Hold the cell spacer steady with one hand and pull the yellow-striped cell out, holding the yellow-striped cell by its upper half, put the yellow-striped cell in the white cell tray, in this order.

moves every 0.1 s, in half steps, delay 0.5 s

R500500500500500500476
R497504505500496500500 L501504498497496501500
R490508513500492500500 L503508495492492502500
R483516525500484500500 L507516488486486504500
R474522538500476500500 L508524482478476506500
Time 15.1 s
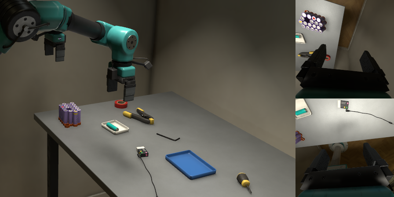C520 R490642633500600500559500420094 L414646745500600500442500582094

R466532552500466500500 L511534476470468508500
R456538565500458500500 L515538474465462508500
R452544572500454500500 L518544469463458509500
R449544572500452500500 L518542469460458509500
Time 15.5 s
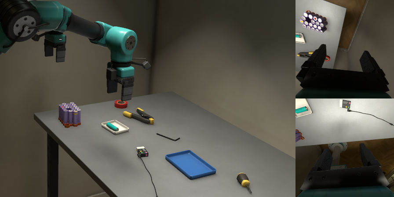C520 R488643636500600500565500424070 L415647743499600494437504578094

R451546573500452500500 L520542470460458509500
R451546573500452500500 L519542472460458509500
R451544573502450501500 L520540470460458509500
R449544572502452501500 L520540473460458509500
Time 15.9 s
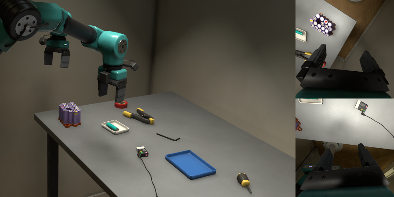C520 R479651649500600500584500446070 L418655738498595469418516555094

R449544572500454500500 L520540473460458509500
R448546574500452500500 L520542473460456509500
R449544572500452500500 L520538473460458509500
R453542570500454500500 L521538475460458509500
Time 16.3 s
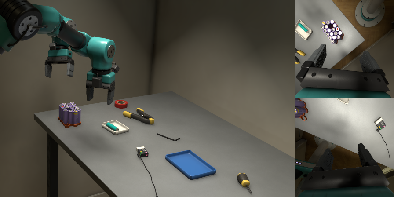C520 R468661665500600500598500480070 L422665731506582443405521521094

R456540565502458501500 L520536477465462508500
R464534555502464501500 L518534480468466507500
R473524540500472500500 L513524485476472505500
R481516528500482500500 L509516492484482504500
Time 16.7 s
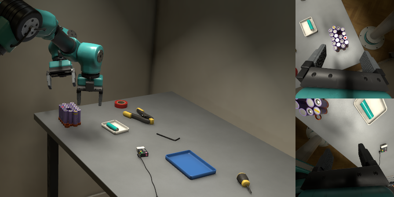C520 R457671681500600500599500516070 L427673725522563425402515484094

R488508516500490500500 L505508496492490502500
hold
R500500500
hold
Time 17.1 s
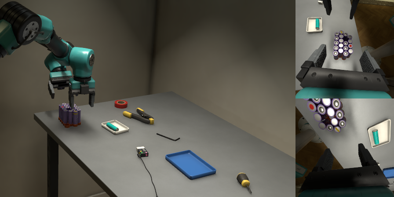C520 R449678692500600499591500542070 L431680721538547420409503458094

hold
L503510495
L505522487
L511542476498500499500
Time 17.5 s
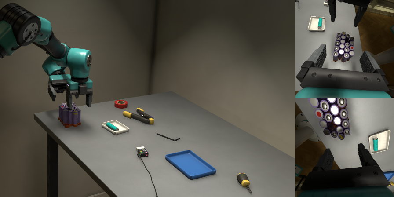C520 R447679694500600499589500546070 L431681720542544420411500454094

L516560468
L518568462
L516562465
L511544476
L507524488
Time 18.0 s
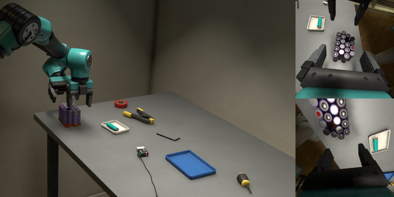C520 R447679694500600499589500546070 L432684718542544420411500454094

L503508495
hold
hold
L499504497500500500466
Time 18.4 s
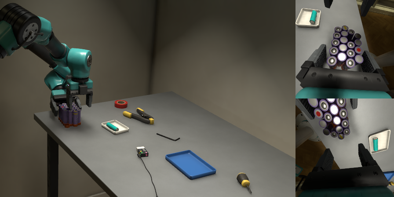C520 R447679694500600499589500546070 L436698711542543420411500454094

hold
hold
L502504497
hold
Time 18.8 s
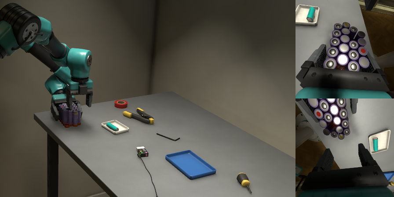C520 R447679694500600499589500546070 L436699710542543420411500454094

hold
L501506498
L501518498501502503500
L502528497
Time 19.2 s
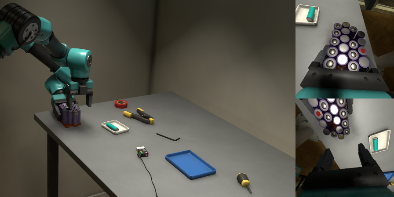C520 R447679694500600499589500546070 L436699710542543420411500454075

L502530497503500502500
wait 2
R496512502502500501460
R494524503502498501460
R493540505500498500464
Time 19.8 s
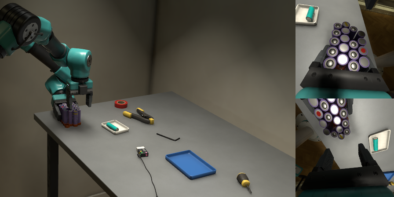C520 R447679694500600500589500546070 L436700710541543420411500455075

R494550506
R495552504
R498540503
R498526503
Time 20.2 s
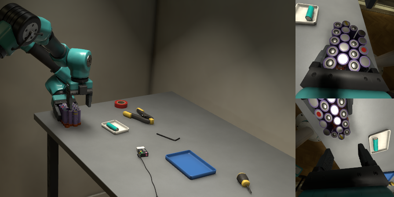C520 R447680695500600500589500546064 L436700710541544420411500454074

R498516503
hold
hold
R502500501500500500472
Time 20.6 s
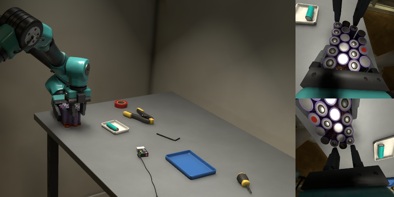C520 R445691695500600500588500547028 L436700710541544420411500454074

hold
R500500500
hold
hold
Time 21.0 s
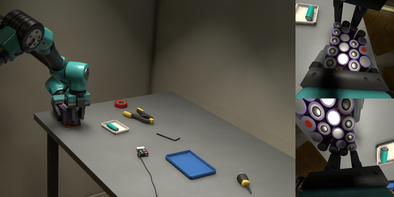C520 R445694696500600500588500547028 L436700710541544420411500454074

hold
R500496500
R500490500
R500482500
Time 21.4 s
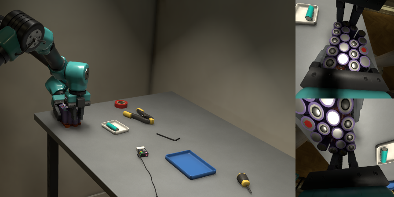C520 R445693696500600500588500547017 L436700710541544420411500454074

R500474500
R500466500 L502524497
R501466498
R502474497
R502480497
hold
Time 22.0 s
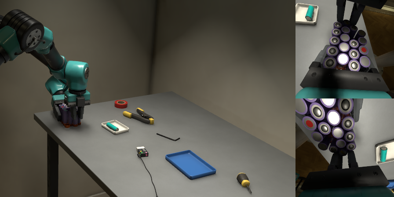C520 R445691696500600500588500547017 L436700710541544420411500454074

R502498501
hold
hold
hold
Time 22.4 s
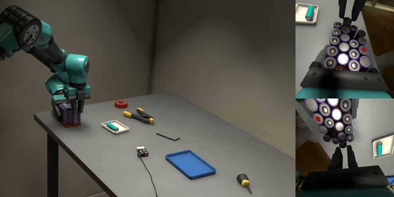C520 R445685695500600500588500547007 L436700710541544420411500454074

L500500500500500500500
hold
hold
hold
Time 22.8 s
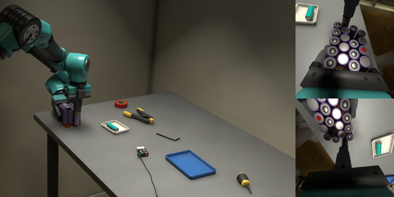C520 R445684695500600500588500547000 L436700710541544420411500454074

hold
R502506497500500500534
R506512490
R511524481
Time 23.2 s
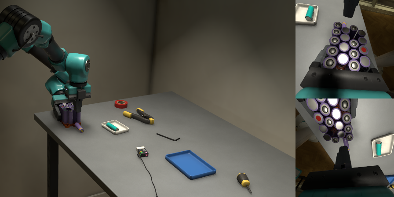C520 R445684695500600500588500547000 L436700710541543420411500454074

R514532476
R515536474
R515538474
R512540479
R508540486
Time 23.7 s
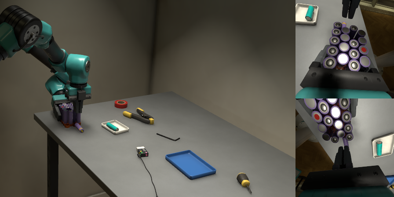C520 R446686694500600500588500547011 L436700710541543420411500454074

R504536493
R501530498
R500518500
R500510500
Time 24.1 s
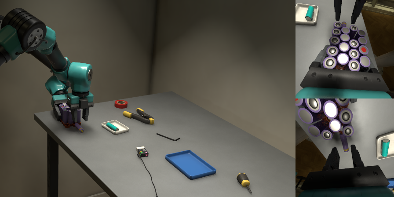C520 R450694688500600500588500547034 L436700710541543420411500454074

R500504500
hold
hold
R500498500500500500466
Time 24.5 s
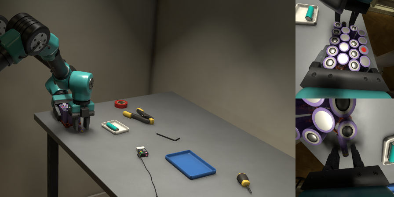C520 R450702687500600500588500547034 L436700710541543420411500454074

hold
R500500500
hold
hold
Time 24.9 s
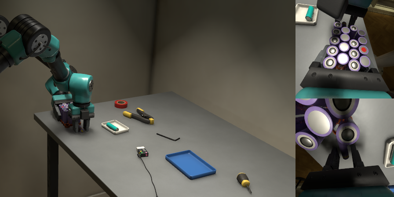C520 R450703687500600500588500547034 L436700710541543420411500454074

hold
hold
hold
R501492498
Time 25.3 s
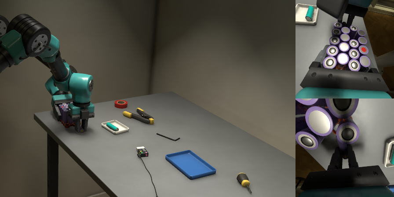C520 R450702687500600500588500547017 L436700710541543420411500454074

R502482497
R510468499
R519464499500498500500 L502500501502500501520
R538466506500494500500
R558474512500492500500 L500496500502498501500
R573484517500488500500 L498488503502498501500
R583492520500486500500 L495474509
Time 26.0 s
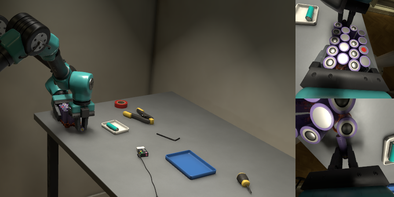C520 R451699687500600500588500547017 L436700710541543420411500454074

R588496523500486500500 L492456518
R585496521501488498500 L488440525
R580496521501488498500 L485430530
R571496520501488498500 L485426530
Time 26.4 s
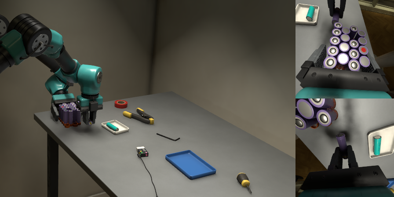C520 R462693689500600500585500552017 L436699710542544420411500454094

R552498514500492500500 L485428530
R534498508500496500500 L487434527
R516500505 L488450521
L493468512
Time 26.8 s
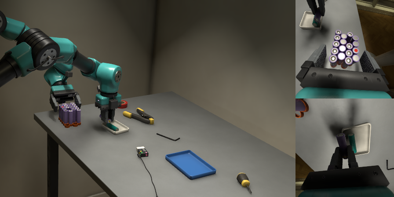C520 R481692694500600500580500561017 L433687715542544420411500453094

R502498501 L496484507
hold
L500500500
hold
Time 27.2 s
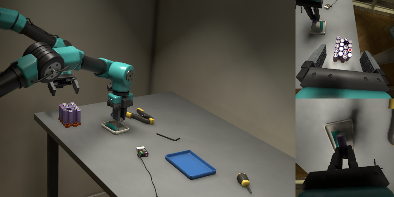C520 R489691696499600500577500564017 L430673721542544420411500454094

R500502500
R502508501
R503518502
R503528502
R503534502
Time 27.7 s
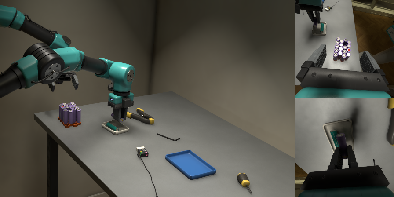C520 R489691696500600500577500564017 L430671722542544420411500454094

R503530502
R502520504
R501514503
R500514500
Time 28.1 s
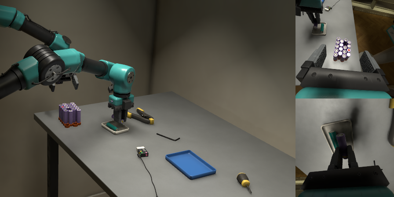C520 R490695697500600500577500564017 L430671722542544420411500454094

R500510500
R500506500
hold
hold
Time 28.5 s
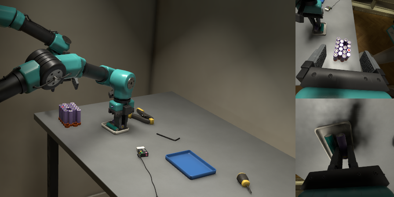C520 R490700697500600500577500564017 L430671722542544420411500454094

R498502499500500500510
R498502499500500500504
R500498500
R500492500
R500482500
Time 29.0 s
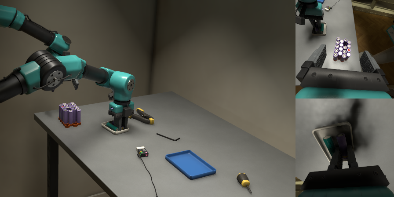C520 R490701697500600500577500564017 L430671722542544420411500454094

R501472498
R506456494500500500539
R510438490
R514422483
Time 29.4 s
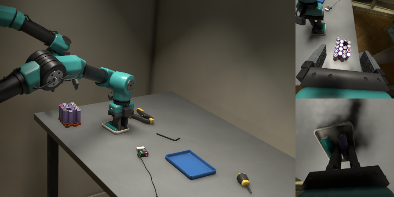C520 R490701697500600500577500564021 L430671722542544420411500454094

R517416478
R516426479
R512444486
R507468492
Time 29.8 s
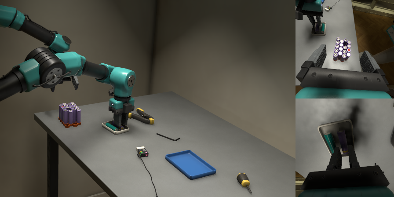C520 R491693696500600500577500564028 L430671722542544420411500454094

hold
hold
R500502500
hold
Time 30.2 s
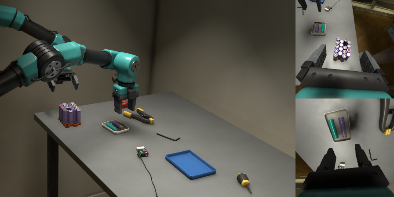C520 R494677692500600500577500564060 L430671722542544420411500454094

R500500500
hold
hold
hold
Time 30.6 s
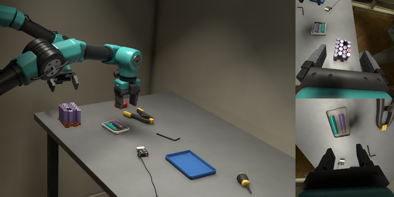C520 R495674691500600500577500564060 L430671722542544420411500454094

hold
hold
hold
hold
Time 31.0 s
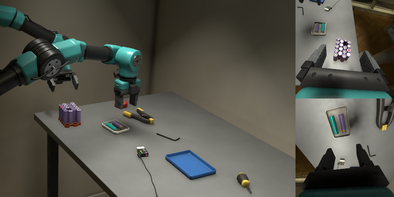C520 R495674691500600500577500564060 L430671722542544420411500454094

hold
hold
hold
hold
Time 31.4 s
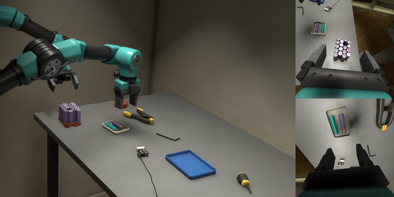C520 R495674691500600500577500564060 L430671722542544420411500454094

done
